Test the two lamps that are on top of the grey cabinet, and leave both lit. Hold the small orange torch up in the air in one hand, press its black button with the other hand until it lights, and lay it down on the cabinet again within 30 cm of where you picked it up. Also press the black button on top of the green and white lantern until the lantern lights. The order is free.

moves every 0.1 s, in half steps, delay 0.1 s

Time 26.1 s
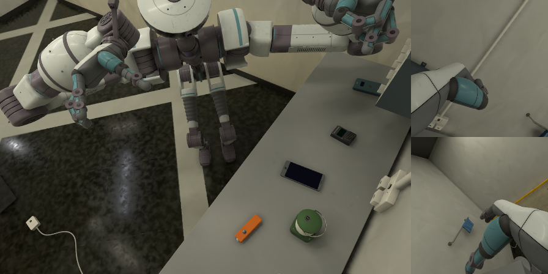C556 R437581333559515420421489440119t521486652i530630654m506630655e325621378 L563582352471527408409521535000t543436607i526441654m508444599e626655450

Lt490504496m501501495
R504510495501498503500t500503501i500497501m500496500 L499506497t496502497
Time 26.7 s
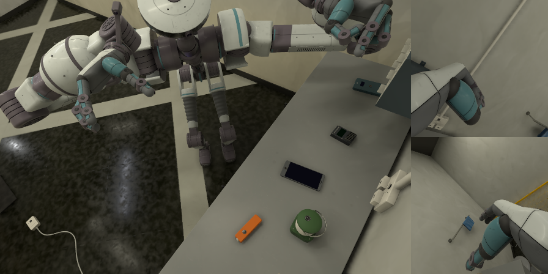C556 R440586331561518423424487436109t521493653i530622655m506623654e324624378 L563584351470527408410523536000t532448603i526441653m508446593e626656452

R542580463504474523500t500510500i500490500m500489500 L492546488503510488500t499497497i500498501
R543584461503472525500t500511500i500490500m500489500e482540508 L490546487503512486500i500498501
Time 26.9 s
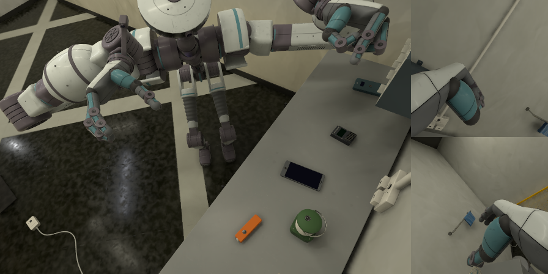C556 R444593328565523428430482431096t522500653i530616655m506616654e323628378 L562589350468529410412526539000t532448603i526441653m508446593e627656458

R543582461502470527500t500511500i500490500m500489500 L490542487503512486500t499498497i500499500
R541580462504470527500t500512500i500489500m500489500 L492540488503512486500t499499499
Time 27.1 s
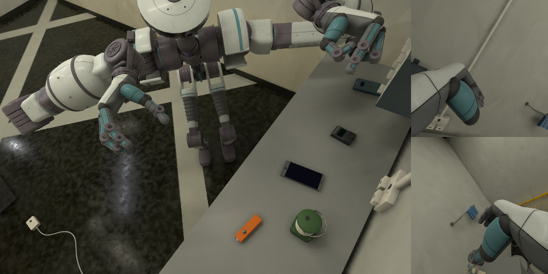C556 R449602324569530434438477424083t522506653i530609655m506609654e321633378 L561594348467532411415530543000t531447601i526440654m508446593e628656464

R541578462505470526500t500511500i500489500m500489500 L492538488501512486500
R542578463505472526500t500504500i500498500m500498500 L492538488502512484500i500502500
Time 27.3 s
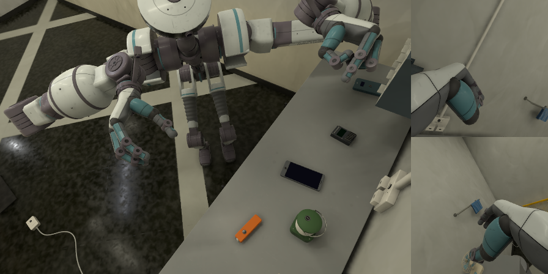C556 R453611320572538442449473418069t521513653i530603655m506602655e320637378 L560598347465535413418534546000t531446600i526440653m508446593e628654470

R542578463503472525500t501515498i500491499m500495499e497524497 L492538488503512486500i500503499
R542578463503470525500t500499500i500498500m500498500 L492536488503514486500i500502500
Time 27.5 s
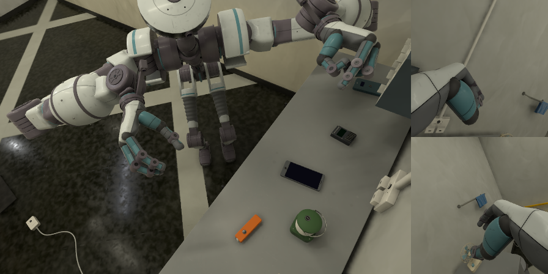C556 R458619317574546450460470413058t521519653i530597655m506597655e320640378 L559602346463537415422538550000t530446600i526440653m508446593e628652475

R542578463505470526500t499500500 L494534489503514486500i500499501
R544578464505470526500t499496501 L493534491503512486500
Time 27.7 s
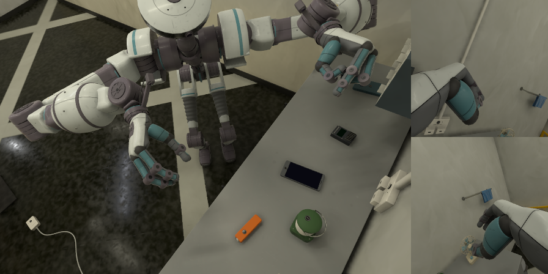C556 R462628313574553458472468410049t522525652i530593654m506596654e320642377 L558606345462540417426541554000t530446600i526442653m508446593e628650480

R545580462503472525500e521508480 L491534490503512486500
R545582462502472527500 L490534487501512486500
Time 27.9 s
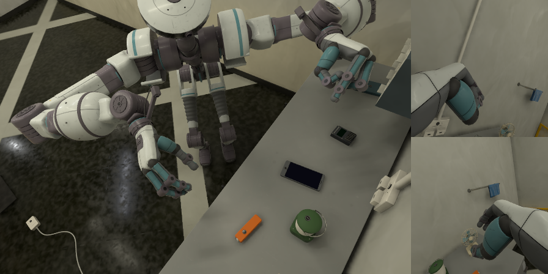C556 R467636310572561467485467407054t521521653i530595655m506595654e322644375 L557609344460543419431544557000t530446600i526440654m508446593e628647483

R545582462504472527500 L492532488501512486500
R546584464505472526500 L492534488503512486500
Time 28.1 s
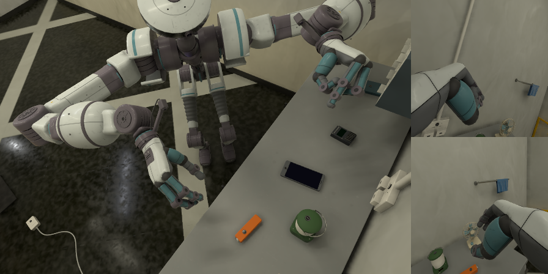C556 R471645307569568475497467406054t521521653i530595655m506595654e324644373 L556613343459546421436547560000t530446600i526440654m508446593e628646485

R546582464503472525500 L492534488503512486500
R546584464503470525500e545496466 L492534488504512484500
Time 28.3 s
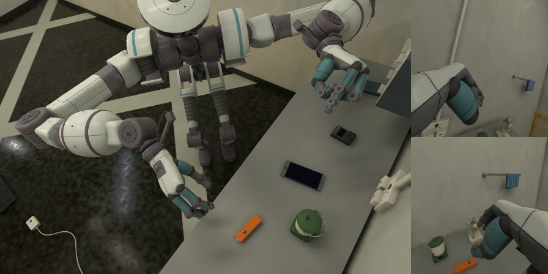C556 R476654303565574483510469405054t521521653i530595655m506595654e328645370 L555617342458549423441550564000t530446600i526440654m508446593e627645486

R546586464504470527500 L492534488502512484500
R544586464504472527500 L490536487501512486500
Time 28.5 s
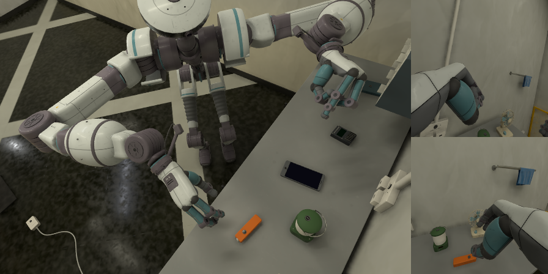C556 R481665299557582492526473407054t521521653i530595655m506595655e335644364 L553621340458553426448553567000t530446600i526440654m508446593e627645486

R545588466503472525500 L491538486503512486500
R542588469503472525500 L489540485503512486500
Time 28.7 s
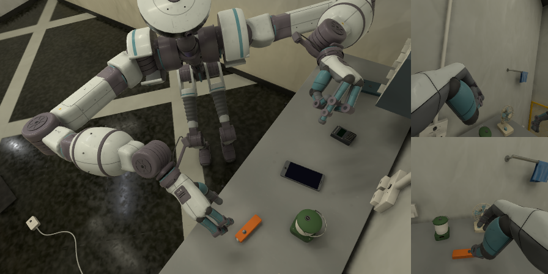C556 R484672297551586497535476409054t521521653i530595655m506595655e338644362 L553624339458555428452555569000t530446600i526440654m508446593e627645486

R540590470503474525500e566502464 L487540484503512486500
R534580475503476525500e564500467 L486540486503512488500
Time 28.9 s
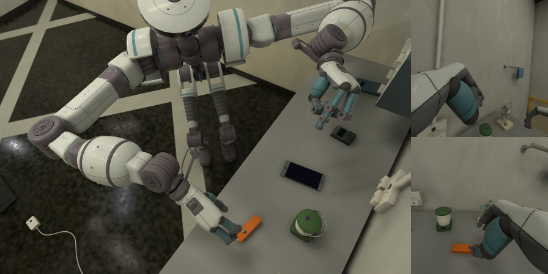C556 R489681294543590503546481413054t521521653i530595655m506595655e345645358 L552628338458558430458556572000t530446600i526440654m508446593e628646485

R527568480502478522500 L488536487502510490500
R517552489502482518500 L491530490501508492500
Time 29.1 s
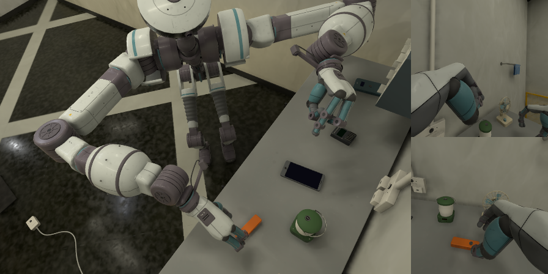C556 R492690291535593508555487417054t521521653i530595655m506595655e352645355 L550633336458561433464557574000t530446600i526440654m508446593e628647483

R509540495502486511500 L492522493500504494500
R503520497500492506500 L493514495501502496500
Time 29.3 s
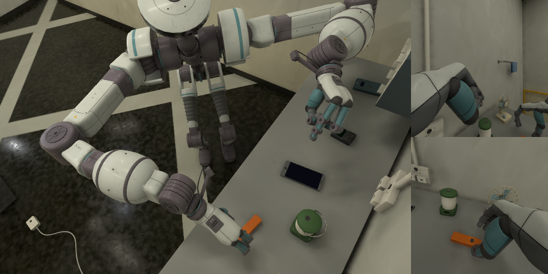C556 R494697290527596511561492422054t521521653i530595655m506595655e357646352 L549636335458562434468558575000t530446600i526440654m508446593e628648482

R501512498500496504500 L496508499501502498500
hold
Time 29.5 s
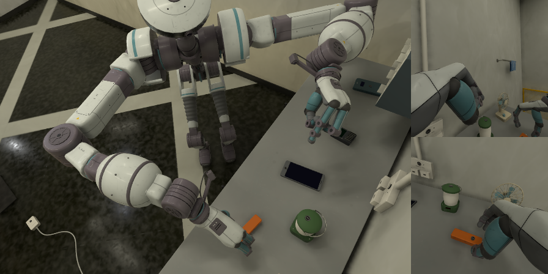C556 R494699290525596512564493424054t521521653i530595655m506595655e358647352 L548638334458563434469558575000t530446600i526440654m508446593e628649481

hold
R500500500
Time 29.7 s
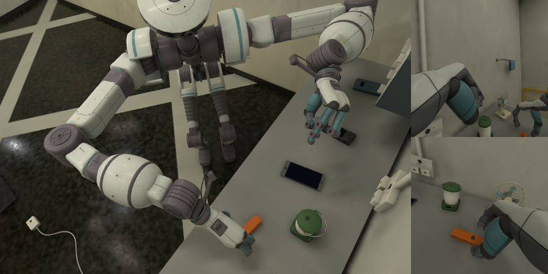C556 R494700290523596513565494424054t521521653i530595655m506595655e359648351 L548638334458563435470558576000t530446600i526440654m508446593e628649481

L498500499
Rt500501500i500499500
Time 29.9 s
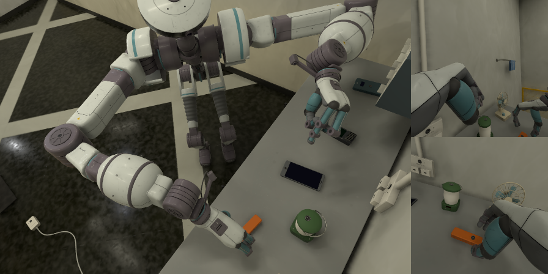C556 R494700290524596513565494424054t521521653i530595655m506595655e359648351 L548638334458563435470558576000t530446600i526440654m508446593e628649481

R503502499t500504500i500496500m500496500
R504506500t501506499i500496499m500498499
